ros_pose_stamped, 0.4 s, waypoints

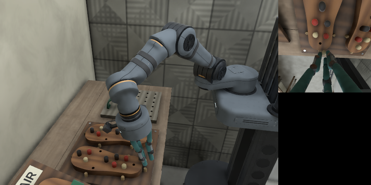R 410 398 45, -23 -7 -97, 73 -68 -12, 19. Camera 340 926 648, 15 -83 -54, -98 -17 0
pose: {position: {x: 0.4099, y: 0.3984, z: 0.0449}, orientation: {x: -0.908, y: -0.402, z: 0.118, w: 0.013}}
gripper: {position: 0.0186}

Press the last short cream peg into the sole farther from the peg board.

pose: {position: {x: 0.4228, y: 0.4042, z: 0.0652}, orientation: {x: -0.916, y: -0.378, z: 0.131, w: 0.019}}
gripper: {position: 0.0143}
